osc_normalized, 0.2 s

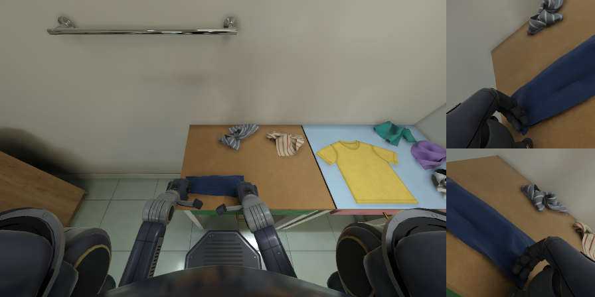R 305 -73 800, 2 4 -100, 100 1 2, 18, tips 15 30 124, 24 63 125, 6 63 126, -10 41 65, -21 39 60. L 320 159 800, 2 -3 -100, -100 -1 -2, 18, tips 15 -30 124, 24 -64 125, 6 -64 125, -10 -40 66, -22 -39 58. Base. Head 0 54. Camera 103 0 1447, 58 0 -81, 0 -100 0

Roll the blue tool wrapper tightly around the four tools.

[-0.020, 0.000, -0.001, -0.001, 0.009, 0.001, 0.62, 0.000, 0.000, 0.000, 0.000, 0.000, 0.000, 0.000, 0.000, 0.000, 0.000, -0.001, 0.011, 0.000, 0.000, 0.000, -0.031, -0.005, -0.007, 0.000, 0.010, 0.000, 0.62, 0.000, 0.000, 0.000, 0.000, 0.000, 0.000, 0.000, 0.000, 0.000, 0.000, 0.000, 0.000, 0.000, 0.000, 0.000, 0.000, 0.000, 0.000, 0.000, 0.000]
